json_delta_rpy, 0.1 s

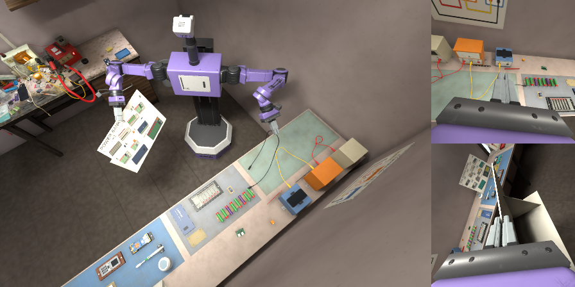R 485 -370 390, 81 9 -58, -27 -82 -50, 7. L 487 502 367, 66 45 -60, 57 -82 1, 2. Base. Camera 1049 288 1363, -42 -9 -90, -11 99 -5

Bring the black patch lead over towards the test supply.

{"right": {"grip": 0.00}, "left": {"position": {"x": -9.9, "y": 8.7, "z": -16.1}, "rotation": {"roll": -0.5, "pitch": 0.8, "yaw": 0.4}, "grip": 0.00}}
